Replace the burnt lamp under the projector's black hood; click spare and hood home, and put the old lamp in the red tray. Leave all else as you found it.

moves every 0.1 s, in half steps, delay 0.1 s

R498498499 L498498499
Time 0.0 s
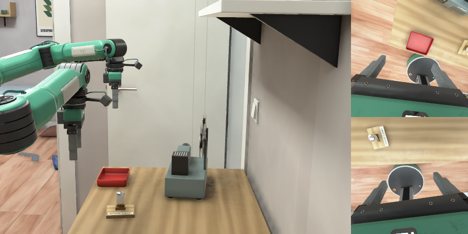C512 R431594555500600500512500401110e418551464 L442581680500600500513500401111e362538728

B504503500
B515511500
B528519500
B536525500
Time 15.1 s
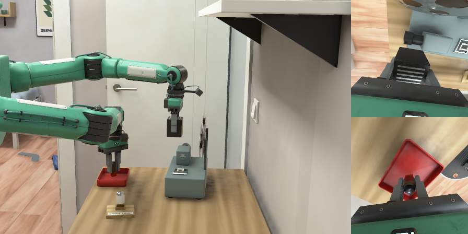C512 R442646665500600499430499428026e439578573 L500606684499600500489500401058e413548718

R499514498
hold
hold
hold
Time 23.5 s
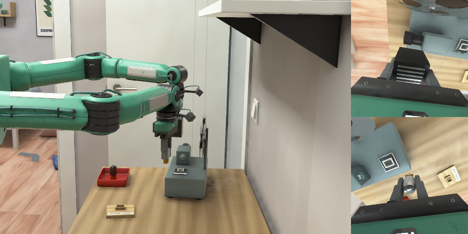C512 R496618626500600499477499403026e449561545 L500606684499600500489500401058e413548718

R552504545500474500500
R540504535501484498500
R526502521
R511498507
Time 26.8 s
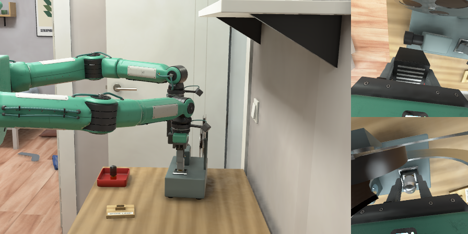C512 R506629634500600500490500401046e445566563 L500606684499600500489500401058e413548718

hold
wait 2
R497496497
R497486497
R497472497
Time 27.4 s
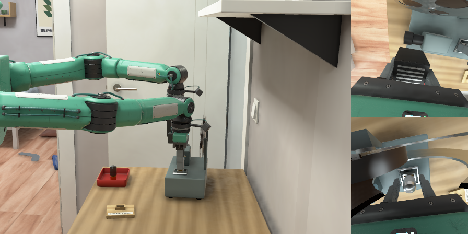C512 R506628634500600500490500401046e445565564 L500606684499600500489500401058e413548718

R495452497
R495436495 L497498495
R494438484 L500498485
R487450470 L502498469
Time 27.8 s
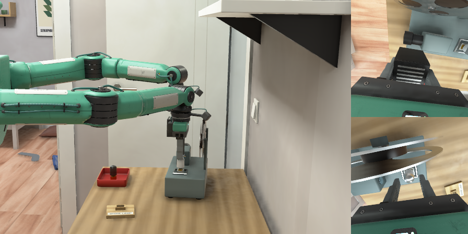C512 R505617633500600500490500401046e446559560 L501606683499600500489500401058e414548718

R480460441 L504498443
R474470417 L507498419
R472478402 L507500403e535496445
R468484399 L509500395
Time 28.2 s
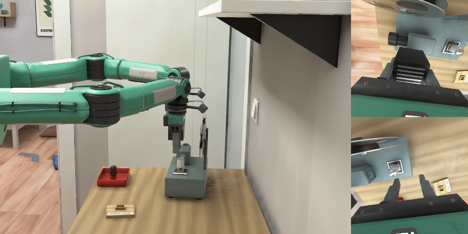C512 R501610617501600500490500401046e450556538 L502607667499600500489500401058e419547709

R466488400 L509500393
R465488402 L509500395
R470490408 L509500403
R474492419 L508500415
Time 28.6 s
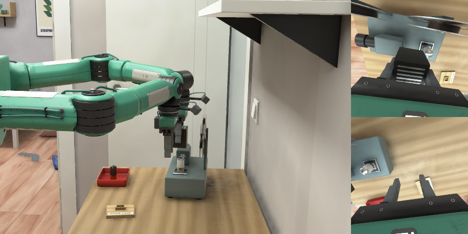C512 R494607596501600500490500401046e449556515 L505607644499600500489500401058e427548695

R480496443 L503500439
R488496466 L501498463
R493498486 L500498485
hold
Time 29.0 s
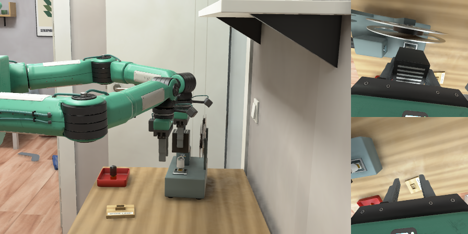C512 R492607587500600500490500401046e447556506 L506608635499600500489500401058e429548688

hold
hold
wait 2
L498498501
L497498503
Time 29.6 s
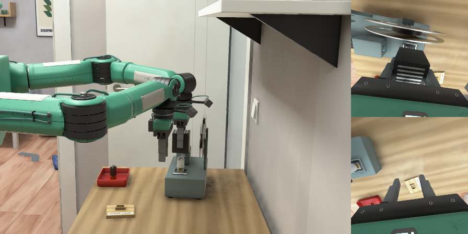C512 R492607587500600500490500401046e447556506 L506608635499600500489500401058e429548688

hold
hold
hold
L498508499
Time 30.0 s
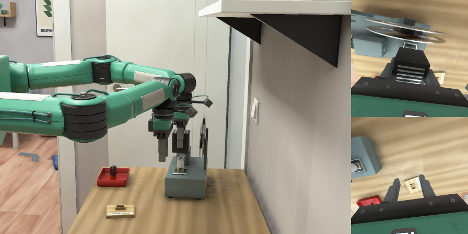C512 R492607587500600500490500401046e447556506 L506608635499600500489500401058e429548688

L496522499
L496542499
L498556501
L498560501
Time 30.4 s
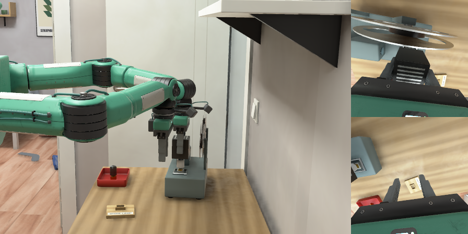C512 R492607587500600500490500401046e447556506 L506617635499600500489500401058e429553688

L496556499
L496544499
L498530501
L498522501
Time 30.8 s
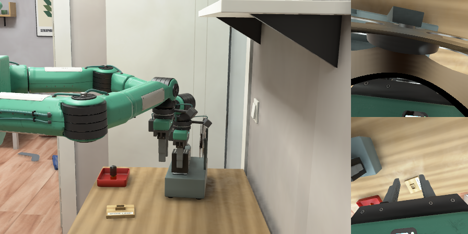C512 R492607587500600500490500401046e447556506 L506627635499600500489500401058e430558688

L498520499
L496524499
L496530501
L498530501
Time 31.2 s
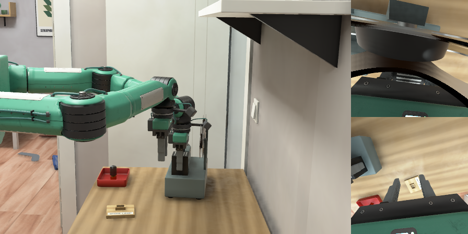C512 R491607587500600500490500401046e447556506 L506628635500600500489500401058e430559687

hold
hold
L496522501
L496512501
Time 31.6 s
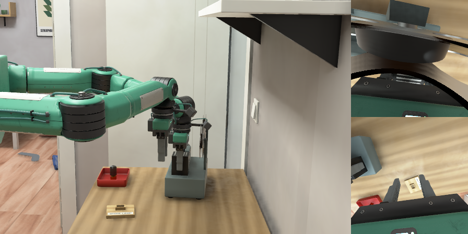C512 R492607587500600500490500401046e447556506 L506628635500600500489500401058e430559687

L496504501
L496496501
L498494501
hold
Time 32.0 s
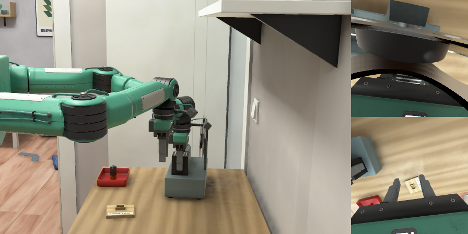C512 R492607587500600500490500401046e447556506 L506628635500600500489500401058e430559688

hold
hold
L498494499500502500524
hold
hold
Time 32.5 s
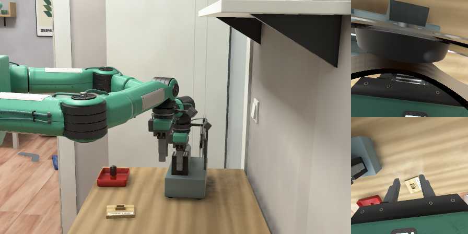C512 R492607587500600500490500401046e447556506 L506628635500600500488500401077e430559688

hold
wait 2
L496496501
L496488501
L498474501
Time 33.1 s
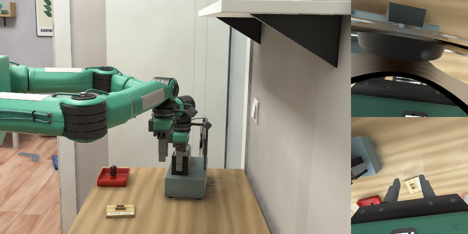C512 R492607587500600500490500401046e447556506 L506627635500600500488500401082e430558688

L498450499
L496430499
L487418501
L479416503e493456513
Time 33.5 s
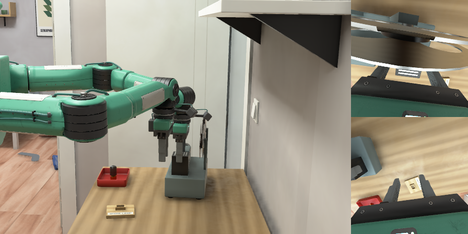C512 R492607587500600500490500401046e447556506 L506615635500600500488500401082e429551690

L462428505e487460526
L449446507e482472537
L455468507e487482528
L470482505
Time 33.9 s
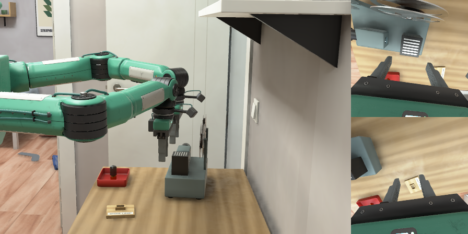C512 R492607587500600500490500401046e447556506 L497601636500600500488500401082e425543697

L485492500
R498498499
hold
hold
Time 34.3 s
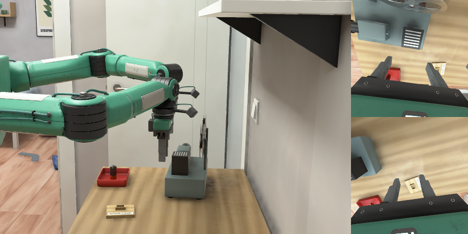C512 R492607587500600500490500401046e447556506 L495600636500600500488500401082e425543698

hold
hold
hold
hold
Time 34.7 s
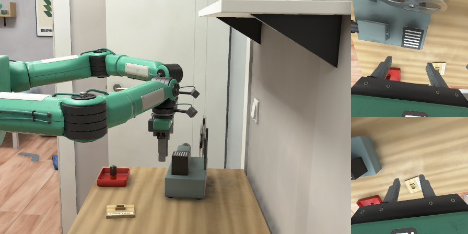C512 R492607587500600500490500401046e447556506 L495600636500600500488500401082e425543698

hold
hold
hold
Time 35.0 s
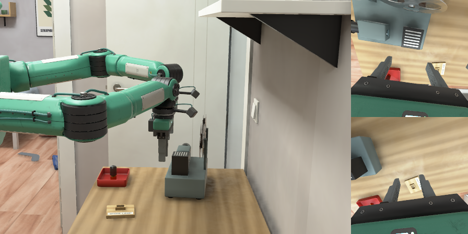C512 R492607587500600500490500401046e447556506 L495600636500600500488500401082e425543698

hold
hold
hold
hold
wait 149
done
